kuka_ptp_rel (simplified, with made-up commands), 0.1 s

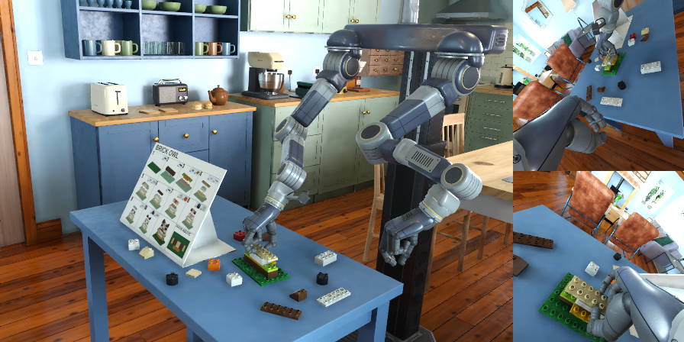R joints 5 42 -68 52 6 -54 69, 592 -17 51, 1 5 -100, 99 -13 0, 16, tips 17 25 107, 17 67 108, 7 45 63, -10 42 56, -22 42 50. L joints -15 52 93 84 -19 -101 -116, 453 329 133, 0 0 -100, -70 71 0, 5, tips 15 -37 125, 24 -57 125, 6 -57 125, -10 -40 66, -22 -39 60. Torso joints 666. Base. Camera 1372 894 641, -61 -74 -28, -77 63 3

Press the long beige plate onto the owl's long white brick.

R: PTP_REL {A1 0.00, A2 0.06, A3 0.07, A4 0.41, A5 0.01, A6 -0.42, A7 -0.04}
R: GRIP(0.6)
L: PTP_REL {A1 -0.02, A2 -0.01, A3 0.02, A4 0.08, A5 0.02, A6 -0.06, A7 -0.04}
L: GRIP(5.0)
